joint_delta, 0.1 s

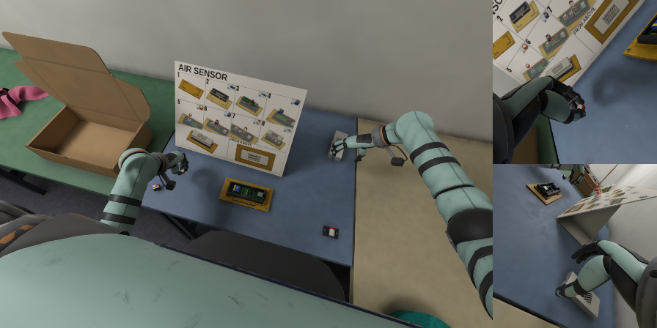R joints 42 29 -31 53 105 -84 -52, 521 -192 77, 0 0 -100, 12 99 0, 59, tips 13 4 105, 20 76 106, 5 76 105. L joints -15 13 8 114 45 -76 7, 336 325 47, 0 0 -100, -99 12 0, 5, tips 12 -29 104, 21 -48 106, 5 -46 105. Torso joints 416. Base. Head 16 59. Camera 60 19 683, 49 14 -86, 28 -96 0

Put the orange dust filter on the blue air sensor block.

R500501500502500499502500t500500500i500500500m500500500 L499496441554468460570495t503488496i498507497m500504498 T499 B500500500 E500500
